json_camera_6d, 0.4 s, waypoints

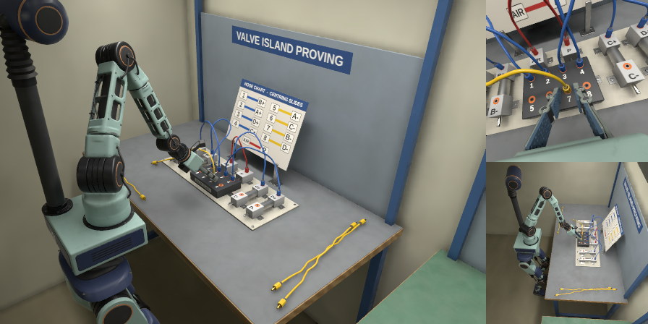R -135 58 1601, 49 46 74, 64 39 -66, 30. Base. Camera 899, 2 -88 -48
{"arm": {"position": [-0.135, 0.058, 1.601], "rotation": [0.592, -0.800, 0.100, 0.638, 0.389, -0.665], "gripper": 0.030}, "base": [0.000, 0.000, 0.000]}

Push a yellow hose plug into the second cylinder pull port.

{"arm": {"position": [-0.173, 0.027, 1.578], "rotation": [0.692, -0.709, 0.136, 0.555, 0.403, -0.727], "gripper": 0.030}, "base": [0.000, 0.000, 0.000]}
